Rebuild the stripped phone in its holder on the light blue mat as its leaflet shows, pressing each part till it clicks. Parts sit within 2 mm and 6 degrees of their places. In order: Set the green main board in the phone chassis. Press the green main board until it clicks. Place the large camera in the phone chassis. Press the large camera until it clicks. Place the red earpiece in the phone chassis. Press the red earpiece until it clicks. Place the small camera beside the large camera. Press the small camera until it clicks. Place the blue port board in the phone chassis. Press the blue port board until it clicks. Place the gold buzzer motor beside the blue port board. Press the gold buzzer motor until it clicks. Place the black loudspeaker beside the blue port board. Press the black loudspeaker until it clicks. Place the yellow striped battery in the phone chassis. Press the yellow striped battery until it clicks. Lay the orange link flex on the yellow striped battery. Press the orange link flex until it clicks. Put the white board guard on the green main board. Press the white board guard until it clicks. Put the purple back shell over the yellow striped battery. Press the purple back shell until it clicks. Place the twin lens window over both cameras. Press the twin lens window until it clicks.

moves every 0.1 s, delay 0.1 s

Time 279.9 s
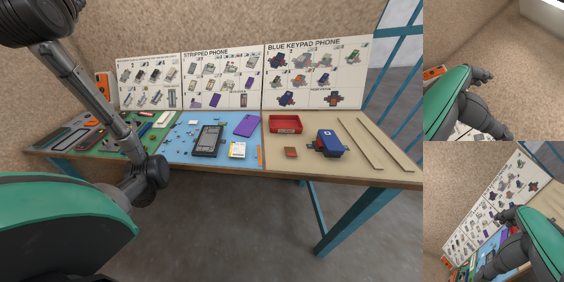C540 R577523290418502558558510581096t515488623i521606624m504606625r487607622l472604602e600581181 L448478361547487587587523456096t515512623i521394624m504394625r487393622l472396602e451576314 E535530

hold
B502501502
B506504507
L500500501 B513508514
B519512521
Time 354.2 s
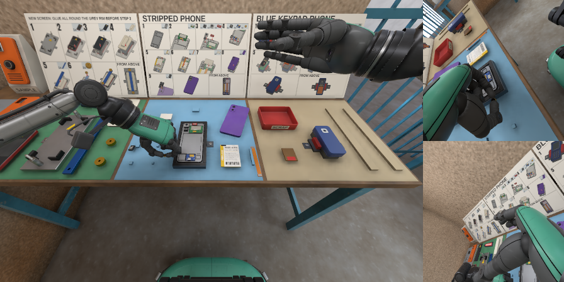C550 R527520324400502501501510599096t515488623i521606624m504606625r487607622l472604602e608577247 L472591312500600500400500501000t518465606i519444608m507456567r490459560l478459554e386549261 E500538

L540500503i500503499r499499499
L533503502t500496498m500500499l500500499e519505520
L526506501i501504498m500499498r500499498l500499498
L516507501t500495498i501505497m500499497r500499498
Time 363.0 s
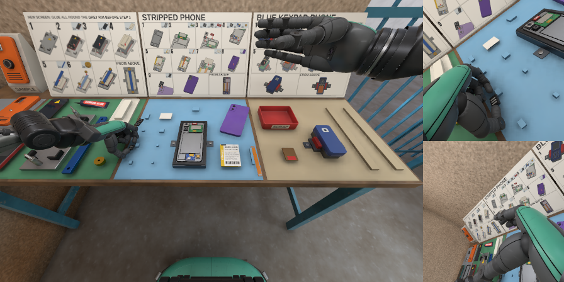C550 R527519324400502501501510599096t515488623i521606624m504606625r487607622l472604602e608576247 L439598325522598499475505403013t518473606i517433608m506457574r490460566l479461560e374535234 E500538

Li501505500
Li500505500
Lt500501500i500505500
Li500502499
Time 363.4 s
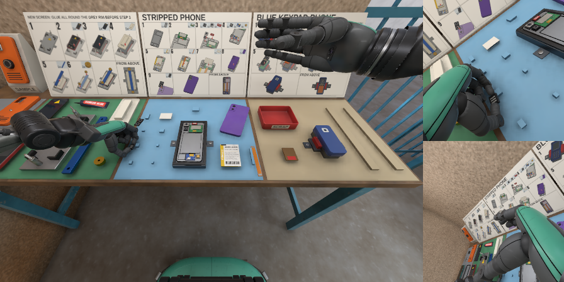C550 R527519324400502501501510599096t515488623i521606624m504606625r487607622l472604602e608576247 L439598325522598499475505403006t518469606i518438608m506457574r490460566l479461560e374535234 E500538

Lt500498498i500503497m500500498r500499498l500500498
Lt501495497i501504497m501500497r500500497
Lm501500497r500500497l501500497
Lt500494498i501507498m500500497r500500497
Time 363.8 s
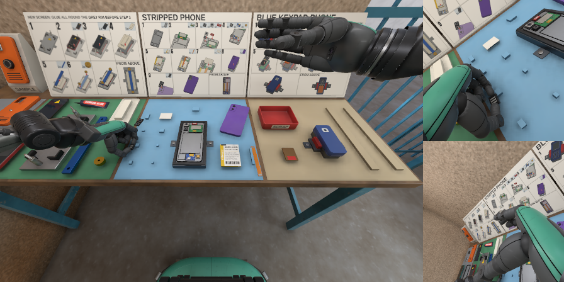C550 R527519324400502501501510599096t515488623i521606624m504606625r487607622l472604602e608576247 L439598325522598499475505403006t518469606i518439608m506457572r490460564l479461558e374535234 E500538

Lm500500497r500500497l501500498
Li501507497m500500497r500500497l500500498
Lm500500497r500500497l500500498
L500498499
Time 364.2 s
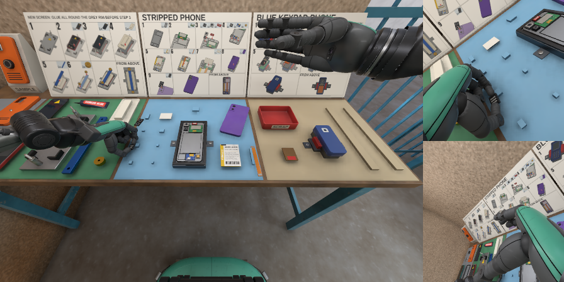C550 R527519324400502501501510599096t515488623i521606624m504606625r487607622l472604602e608576247 L439598325522598499475505403006t518469607i518439608m507457568r490460560l479461555e374535234 E500538

L500495499m500500497r500499497l500499498
L504488498500500501500
L510481496500499502500
L522479493500497506500m500499498r499499499l500499498
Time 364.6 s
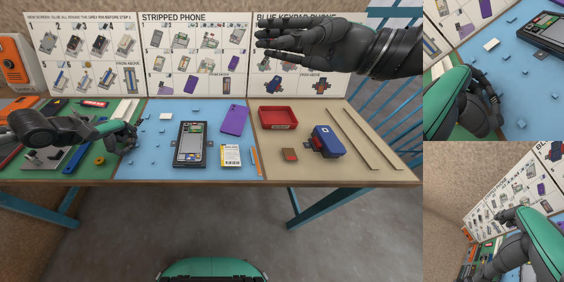C550 R527519324400502501501510599096t515488623i521606624m504606625r487607622l472604602e608576247 L439596325522598499475504403006t518469607i518439608m507457565r490459557l479460553e374534234 E500538

L536481490499495510500
L548485488500492514500
L554490487500491516500m500499500r500498499e525533560
L555495487501490517500e538535570
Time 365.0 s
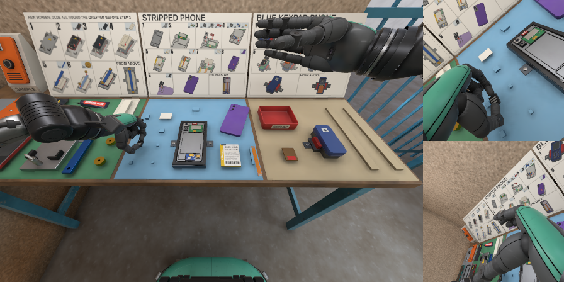C550 R527519324400502501501510599096t515488623i521606624m504606625r487607622l472604602e608576247 L452589321509600499481501402006t518469607i518439608m507456563r490458556l478459551e376540243 E500538

L554499487500490516500e551533572
L549504488500492514500e554528562
L540508490500495511500e548520545
L528510493500497507500e534513527
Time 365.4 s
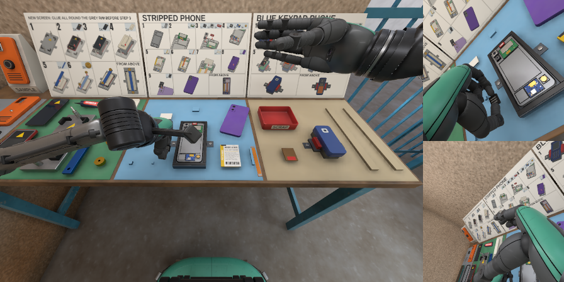C550 R527519324400502501501510599096t515488623i521606624m504606625r487607622l472604602e608577247 L473588316489599500495500400007t518469607i518439608m507455563r490457556l478459551e394553269 E500538

L515510495
L506507497
hold
hold
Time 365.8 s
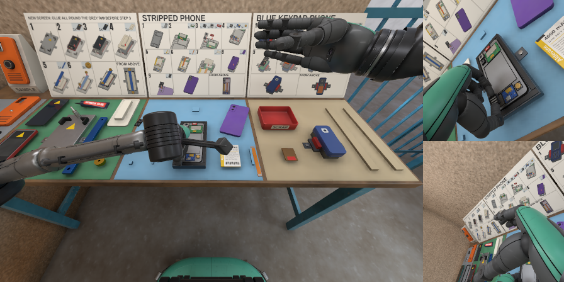C550 R527519324400502501501510599096t515488623i521606624m504606625r487607622l472604602e608577247 L480592314482598500497500400007t518469607i518439608m507455563r490457556l478459551e404557276 E500538

hold
L500502501499501500500
L500503501498502500500
L500504500
L500503500
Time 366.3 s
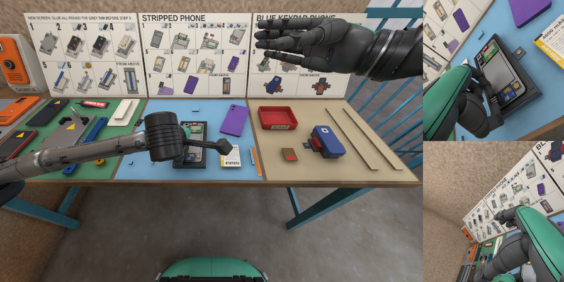C550 R527519324400502501501510599096t515488623i521606624m504606625r487607622l472604602e608577247 L480593314482598499496498400007t518469607i518439608m507455563r490457556l478459551e404557276 E500538

L500503500
L500502500
hold
hold
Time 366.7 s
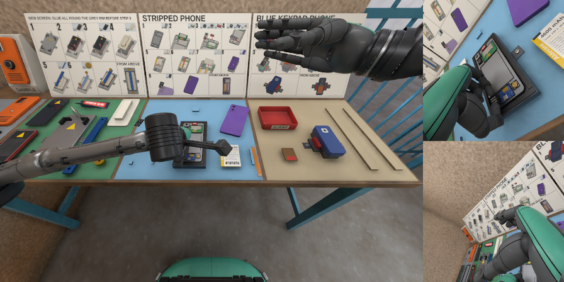C550 R527519324400502501501510599096t515488623i521606624m504606625r487607622l472604602e608577247 L480594314482598499496498400007t518469607i518439608m507455563r490457556l478459551e404558276 E500538

L500501500t500497498i501503499
L500500500t500500501i500501500
Lt500501500i500499500
Lt500502500i499498500
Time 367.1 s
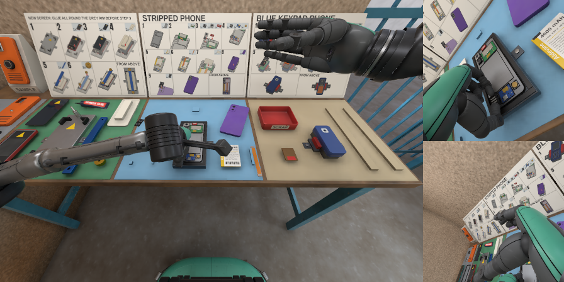C550 R527520324400502501501510599096t515488623i521606624m504606625r487607622l472604602e608577247 L480594314482598499496498400007t518469607i518439608m507455563r490457556l478459551e404557276 E500538

L500498500t500503500i499497500
L500495500t500504501i500497500
L500493500t500502500i500496500m500501502r500501502l500501501
L500494500m500501506r500502504l500501503
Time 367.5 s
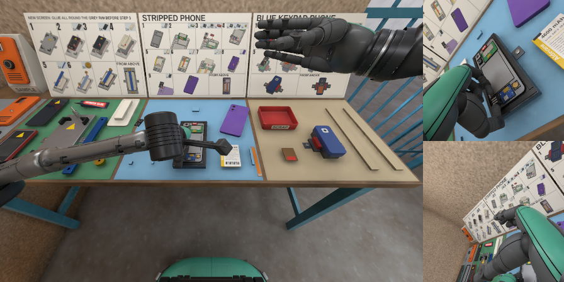C550 R527519324400502501501510599096t515488623i521606624m504606625r487607622l472604602e608577247 L480592314482598499496498400012t518473607i518436608m507455563r490457556l478459551e404557276 E500538

Li500499500r500503505
Lm500500506r500501506l501501505
Lm500500505
Lm500500504r500500504l500500503
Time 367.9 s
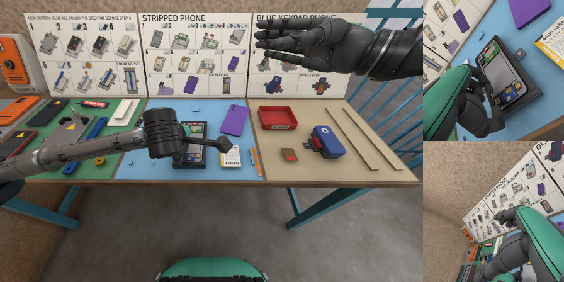C550 R527519324400502501501510599096t515488623i521606624m504606625r487607622l472604602e608577247 L480591314482598499496498400013t518473607i518434608m507456570r490460562l479460556e404557276 E500538

L500499500500500499500t500497500i500503500m500500503r500500503l500500503
L500500500500500494500t500494500i500505500
L500500500500500489500i501505500r500500501
L500501500501500486500i501505500
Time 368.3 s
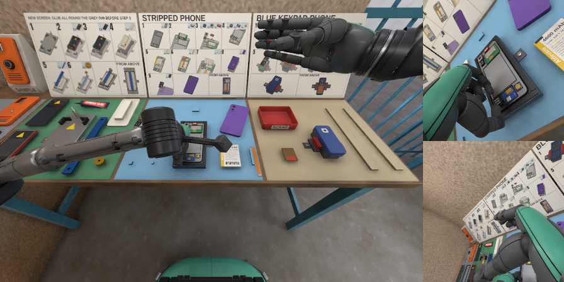C550 R527520324400502501501510599096t515488623i521606624m504606625r487607622l472604602e608577247 L481591314488599498495498400007t518469607i518438608m507456574r490459566l478461559e401557274 E500538

L500500500501500485500i501505500
L499500500500500485500t500499500i500505500
L498500500500500485500t500498500i500505500
L498500500501500485500t500497499i501505499e479494477
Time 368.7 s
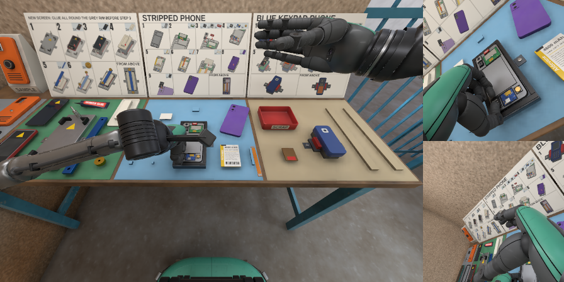C550 R527519324400502501501510599096t515488623i521606624m504606625r487607622l472604602e608577247 L481592314508600499495499400001t518466607i519444608m507456574r490460566l478461559e393557265 E500538

L497500500501500486500t500496499i501505499
L498500500500500490500t500496500
Lt500497500
Lt500496500
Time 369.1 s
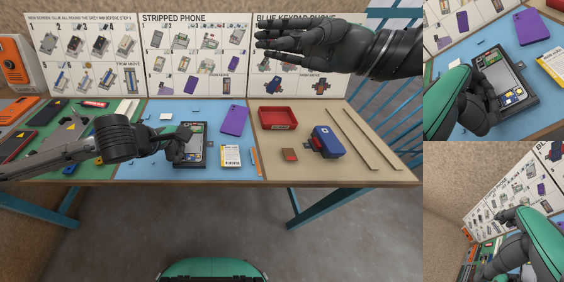C550 R527519324400502501501510599096t515488623i521606624m504606625r487607622l472604602e608577247 L481592314524597499495500400000t518463606i520449608m507456574r490460566l478461559e388556260 E500538

Lt500495500
L500503500t500500499
L500506500t500498498i500503498m500500499r500500499l501500499
L500508500m500500497r500500497l501500498
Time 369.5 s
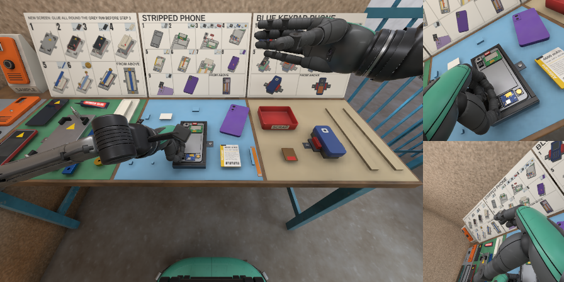C550 R527519324400502501501510599096t515488623i521606624m504606625r487607622l472604602e608577247 L481593314525597499495500400000t517461607i519448608m507456574r490460566l478461559e388556259 E500538

L500508500l500500497
L500510500t501496498i501504498m500500497r500500497
L500512500t501494498i501506498m500500497r500500497l500500498
Lm500500497r500500497l501499498
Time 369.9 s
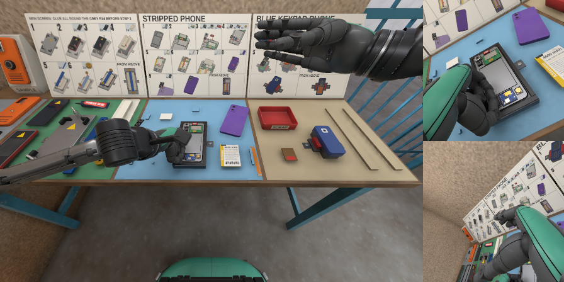C550 R527519324400502501501510599096t515488623i521606624m504606625r487607622l472604602e608577247 L481594315525597500495501400000t518461605i520449606m507456571r490460563l479460557e388556259 E500538

Lm500500497r500500497l501499498
L500505500m500500497r500500497l500499498
L500500500m500500497l500500498
L500494500i501505498m500500497r500499498l500500498
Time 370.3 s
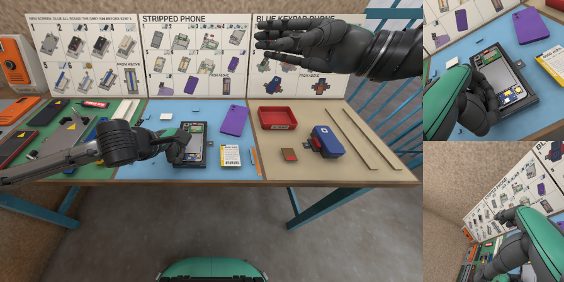C550 R527520324400502501501510599096t515488623i521606624m504606625r487607622l472604602e608577247 L481594315525597499495501400000t518461605i520450606m507456567r490460559l479459554e388556259 E500538

L500491499m500500497r500499498l500499498
L500491499t501493497m500499498
Lm500499498r499499499l500499499
hold
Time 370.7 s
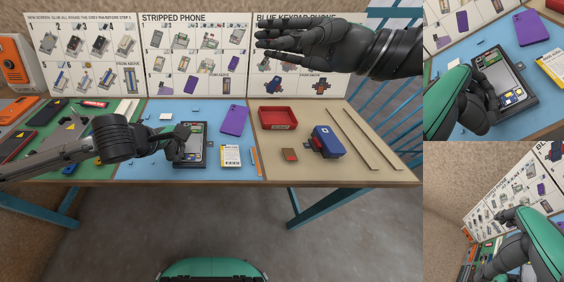C550 R527519324400502501501510599096t515488623i521606624m504606625r487607622l472604602e608577247 L481591314525597499495500400000t518460606i520450607m507456564r490459557l478459551e388556259 E500538

Lr500499499
L500499500
L503495500t499501501i499497501m500501503r500500501l500501501
L506490501500502500500t496517505i497480505m500502507r500501504l501502503
L511489503500508500500t497527506i496469505m499499508r500502508l501502507
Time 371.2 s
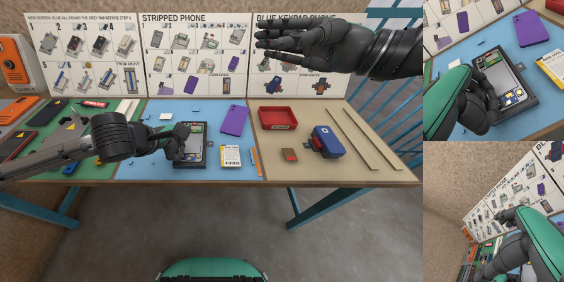C550 R527519324400502501501510599096t515488623i521606624m504606625r487607622l472604602e608577247 L482590314525597499495500400000t517460606i520449608m507455563r490458556l478458551e388556260 E500538

L515490504499515499500t498524504i496474504m499500509r500501505l500501504
L519492505498523498500
L521493505498528498500i499496500m500501503r500500502l500500502
L521496505498530497500t501502500e508497513
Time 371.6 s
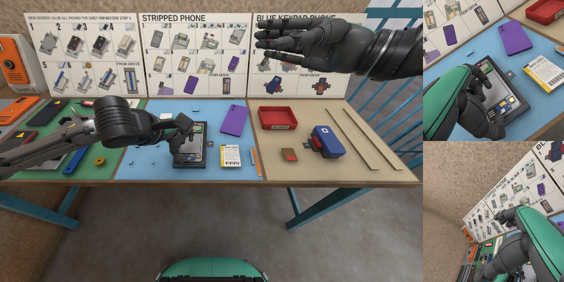C550 R527519324400502501501510599096t515488623i521606624m504606625r487607622l472604602e608577247 L487586316525597493476499403034t514487612i515419613m506456574r490460563l478460557e391555264 E500538

L522497505497530497500r500500502e511498515
L521499505497530497500r500500502l501500501
L522499504498531497500
L521501504498531497500
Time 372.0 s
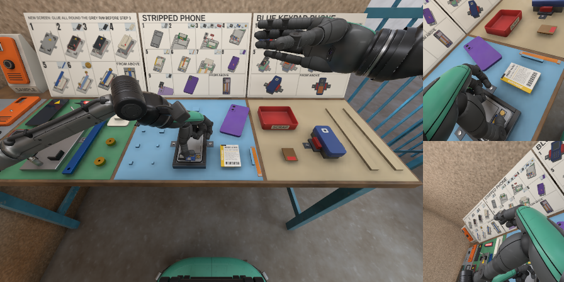C550 R527520324400502501501510599096t515488623i521606624m504606625r487607622l472604602e608577247 L497586317520595477433496426037t515489612i515418613m506456574r490460566l479461559e398556272 E500538

L521501504498531497500
L522503503498530497500
L523504503498530497500
L523506502498530497500
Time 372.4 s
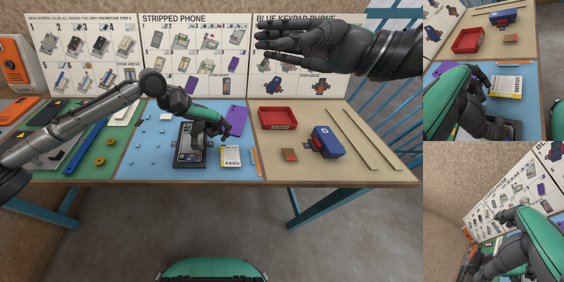C550 R527520324400502501501510599096t515488623i521606624m504606625r487607622l472604602e608577247 L505586318513594468410497456037t515489612i515418613m506456574r490460566l479461559e408557279 E500538

L523508501498528498500
L521512499499523498500
L518515498499517499500
L511515496499509499500
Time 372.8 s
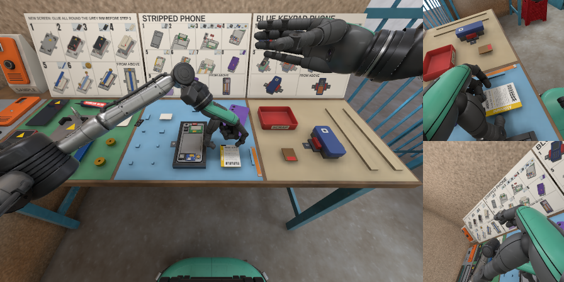C550 R527520324400502501501510599096t515488623i521606624m504606625r487607622l472604602e608577247 L513590318502592462400499494037t515489612i515418613m506456574r490460566l479461559e424559286 E500538

L506511496
L501506497
L500502499
hold
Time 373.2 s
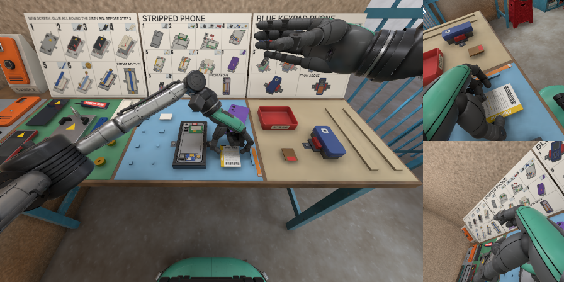C550 R527520324400502501501510599096t515488623i521606624m504606625r487607622l472604602e608577247 L517595317499592461400500502037t515489612i515418613m506456574r490460566l479461559e429561287 E500538

hold
L500502499
L500504497
L500505497
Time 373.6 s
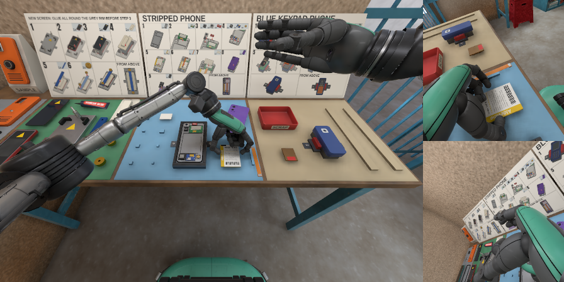C550 R527520324400502501501510599096t515488623i521606624m504606625r487607622l472604602e608577247 L517596316499592461400500502037t515489612i515418613m506456574r490460566l479461559e428562287 E500538

L500505497500500501500
L500504498
hold
hold
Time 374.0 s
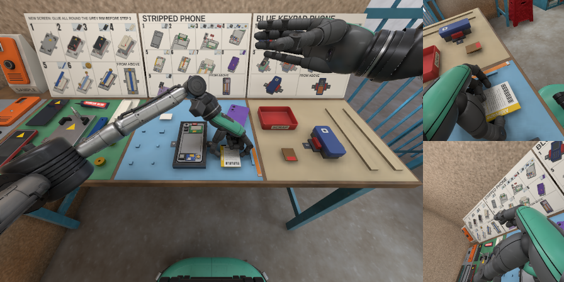C550 R527520324400502501501510599096t515488623i521606624m504606625r487607622l472604602e608577247 L517597316498592461400499502037t515489612i515418613m506456574r490460566l479461559e428562286 E500538

hold
Li501505495
hold
Lt500498500i500500501
Lt500493499i500501503m500500499r500500499
Lm500500497r500500497l500500498
Li500504500
Lt500496499i500504499m500500497r500500497l500500497
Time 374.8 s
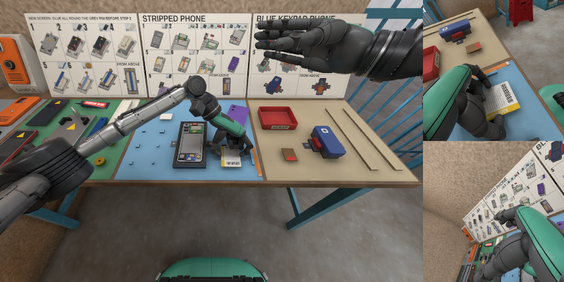C550 R527520324400502501501510599096t515488623i521606624m504606625r487607622l472604602e608577247 L517597316499592461400499502033t515486612i515420612m506456572r490460564l479461558e428562287 E500538

Lm500500497r500499498
hold
L499499501
L499496502
L496490505r500500499e497493503
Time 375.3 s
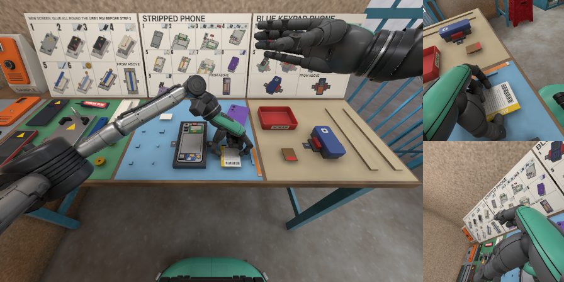C550 R527520324400502501501510599096t515488623i521606624m504606625r487607622l472604602e608577247 L516597316498592461400499502032t515485611i515421611m506456569r490459562l479460556e428562287 E500538

L491483508i500504499e495489504
L480479512t501496499i501505499m500500499l500499499
L468479515t501495499m500500498r499499498
L457484515t501494499i501506499l500499498
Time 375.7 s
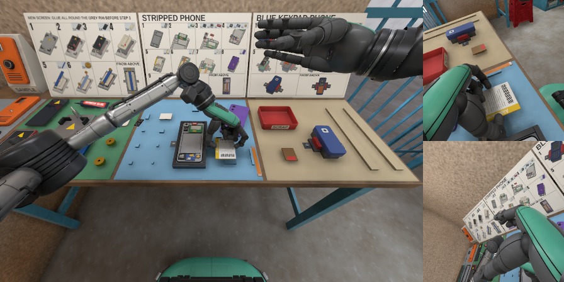C550 R527519324400502501501510599096t515488623i521606624m504606625r487607622l472604602e608577247 L509589321498592461400499501032t516486611i515421611m506456568r490459561l479460555e424557287 E500538

L452491513500501500500t500493499i501507499m500499498r500499498
L455497511t500492498i501508498m500499498l500500498
L463502508r500499498
L474506505t500491498i501509497m500500498l500499499
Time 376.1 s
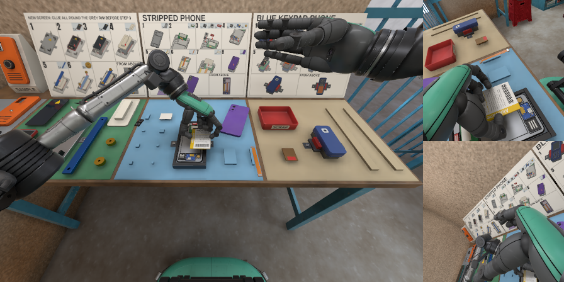C550 R527519324400502501501510599096t515488623i521606624m504606625r487607622l472604602e608577247 L491587326499592461400499502032t516485611i516421612m506455566r490458558l478459553e416556284 E500538

L485508503t500490498i501510497r500499498l500499499
L493506501
hold
Lm500499499l500500499
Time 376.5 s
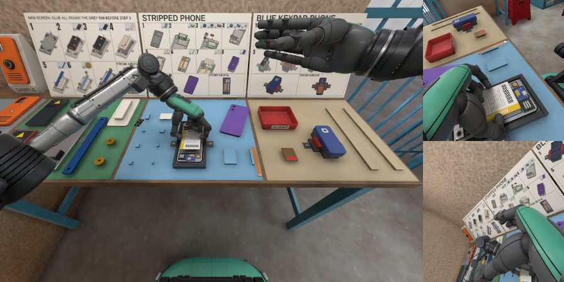C550 R527519324400502501501510599096t515488623i521606624m504606625r487607622l472604602e608577247 L487590326498592461400499502032t516486611i515421611m506455564r490457557l478458552e414557283 E500538

hold
hold
L500502500e499497501
L500505500500500501500
L500505500
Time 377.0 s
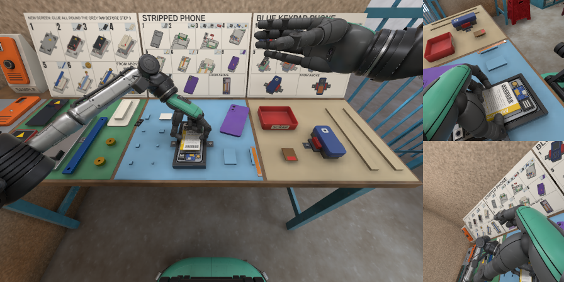C550 R527519324400502501501510599096t515488623i521606624m504606625r487607622l472604602e608577247 L487590326498592461400499502033t516486611i515421611m506454563r490457557l478458551e414556283 E500538

L501505500
L501504500
L500504500
L500503500
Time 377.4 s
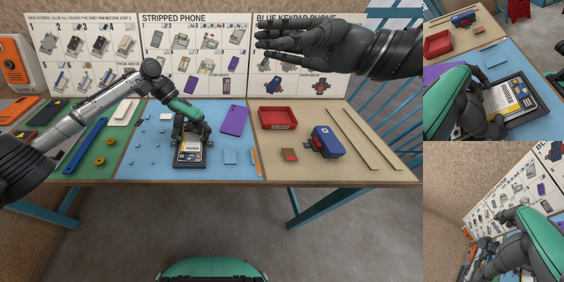C550 R527520324400502501501510599096t515488623i521606624m504606625r487607622l472604602e608577247 L487593326497592461400498502033t516486611i515421611m506454563r490457557l478458551e414557283 E500538

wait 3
Lt500495499i501505499
Lt500499500i500500501
Lt500501502i500499502
Li500498503
L500497500t500502503i500497504
L500494500t499501503
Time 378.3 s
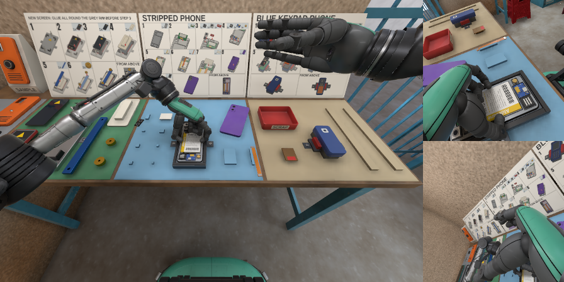C550 R527520324400502501501510599096t515488623i521606624m504606625r487607622l472604602e608577247 L487593327497592461400498502035t516487612i515419614m506454563r490457557l478458551e414557283 E500538

L500492500t500502503
L500493500t500502501i500499500m500501505r500502504l501501504
L500495500t500502500m500502507r500501504l500501503
Li499498500m500502508r500502506l501502505
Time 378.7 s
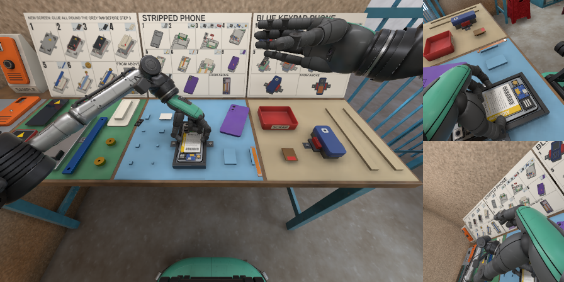C550 R527519324400502501501510599096t515488623i521606624m504606625r487607622l472604602e608577247 L487590327497592461400498502038t516489615i515418616m506455566r490458559l478459553e414556284 E500538

Lt499501500i500499500m500500505r500500504l500500503
Lm500500504l500500503
Lt499498496i500502496r500501503l501501503
L499500499t501492491i501508492l501501503
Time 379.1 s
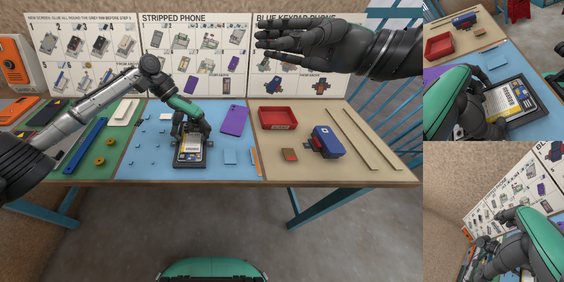C550 R527519324400502501501510599096t515488623i521606624m504606625r487607622l472604602e608577247 L487590327497592461400498502039t515490615i515416616m506456573r490459563l478460557e414556284 E500538

L498500498t502488492i502511493
Lt502489495i502510496
Lt500498498i500503498
L500501500t500498499i500503499m500500498r500499498l500500498
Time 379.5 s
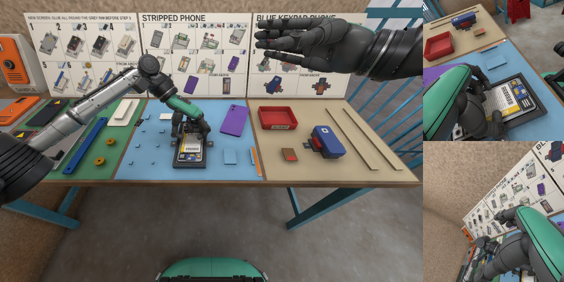C550 R527519324400502501501510599096t515488623i521606624m504606625r487607622l472604602e608577247 L486590326497592461400498502022t517479607i517428608m506457574r490460566l479461560e414556283 E500538

L500502500t500500501i500502500m500500501r500500501l501500500
L500503500t500498501i500502501m500500501r500500501l500500501
L500503500t501500500m500500501l500500501
L500503500t500497499i500503499m500500499r500500499l500500499
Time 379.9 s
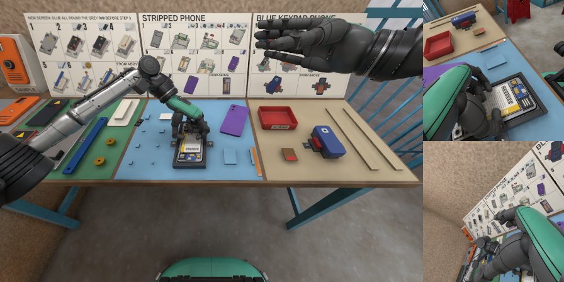C550 R527519324400502501501510599096t515488623i521606624m504606625r487607622l472604602e608577247 L486591326497592461400498502019t516477607i517431608m506457574r490460566l479461560e414557283 E500538

L500502500t500499500i500500499m500499500r499500500l500500499
L500504500i500499500m500499500l501500500
L500507499m500500501r500500501l500500501
L500508499
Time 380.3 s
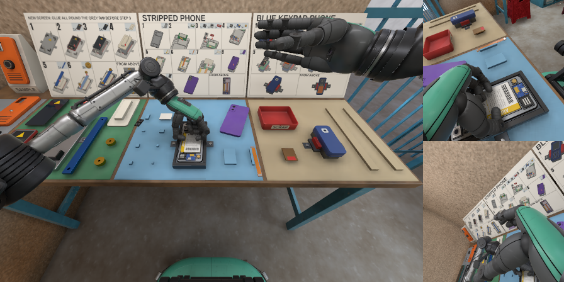C550 R527519324400502501501510599096t515488623i521606624m504606625r487607622l472604602e608577247 L486592326497592461400498502017t517476607i517431607m506456574r490460566l479461559e414557283 E500538

L500507500
L500507500
L499508500
L499510500
